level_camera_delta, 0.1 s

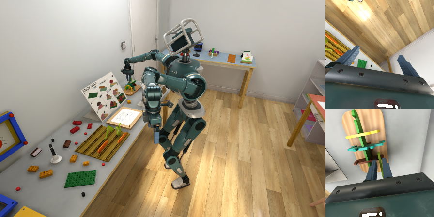R -337 837 1814, 1 100 -1, -94 1 33, 16. L -28 569 663, 0 100 0, 27 0 -96, 110. Base. Camera 932, 2 55 84, 100 -3 0

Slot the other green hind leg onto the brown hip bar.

R500473488501506499508 L500500500
